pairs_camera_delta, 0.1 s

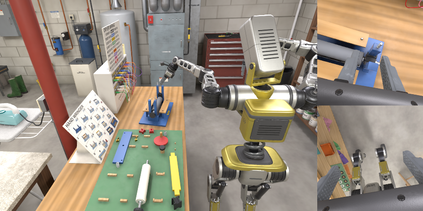R 594 -202 1236, 4 86 50, 99 2 -10, 110. L 23 -184 1522, -55 67 49, 15 -50 85, 37. Base. Camera 833, -4 -86 -50

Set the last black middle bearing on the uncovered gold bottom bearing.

R: position x=+0 y=+0 z=+0 | L: position x=+1 y=+11 z=-33 rotation rx=-0.3 ry=-7.8 rz=-4.5 grip=+10 | base forward=+0 left=+0 turn_left=+0.0
